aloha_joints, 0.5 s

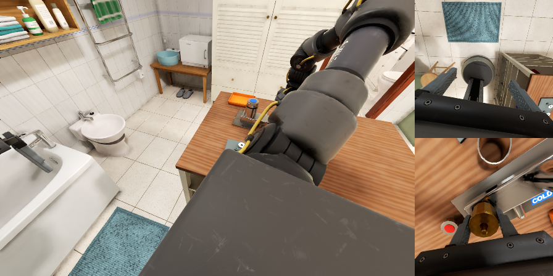R joints 24 127 -82 97 -35 28 -1, 87 -756 88, 0 0 -100, 98 -19 0, 51. L joints 151 -6 -135 100 -26 52 -158, 457 10 285, 0 0 -100, 0 -100 0, 110. Torso joints 706. Base. Head -59 46. Camera 92 -69 543, 36 -60 -72, -86 -52 0
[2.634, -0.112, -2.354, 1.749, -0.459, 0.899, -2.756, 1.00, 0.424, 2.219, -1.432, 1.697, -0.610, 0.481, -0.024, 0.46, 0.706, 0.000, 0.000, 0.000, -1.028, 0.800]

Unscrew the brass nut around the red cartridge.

[2.634, -0.113, -2.354, 1.747, -0.459, 0.900, -2.756, 1.00, 0.218, 2.241, -1.465, 1.714, -0.348, 0.517, -1.077, 0.37, 0.706, 0.000, 0.000, 0.000, -1.028, 0.800]
